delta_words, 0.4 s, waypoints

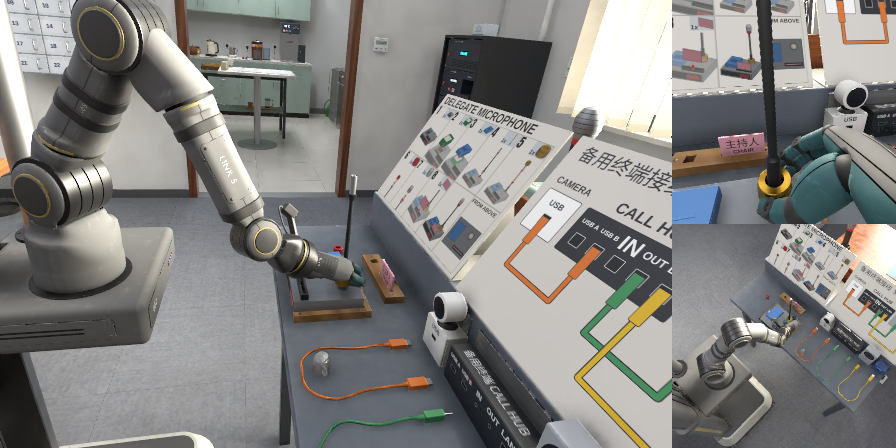R 46 404 642, 22 70 68, 95 0 -30, 26, tips 13 20 104, 20 59 105, 6 59 105. Base. Camera 1266, 3 42 91, 100 -8 0

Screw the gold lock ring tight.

R left 5 down 2 away 2 cw 39 tipleft 1 close 15t501512497i499494498m500494498 B500500500
